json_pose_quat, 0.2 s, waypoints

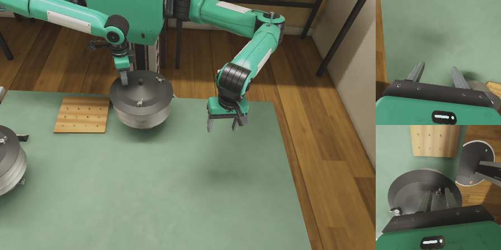R 445 64 200, -1 1 -100, -93 -37 1, 34. L 654 438 243, 0 1 -100, 22 -98 -1, 70. Camera 1215 335 945, -62 -1 -79, -11 99 8
{"right": {"position": [0.445, 0.064, 0.200], "rotation": [0.001, -0.829, 0.560, 0.006], "gripper": 0.034}, "left": {"position": [0.654, 0.438, 0.243], "rotation": [0.004, -0.994, -0.109, -0.001], "gripper": 0.070}}

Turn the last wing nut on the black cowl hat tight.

{"right": {"rotation": [0.000, -0.834, 0.552, 0.006]}}
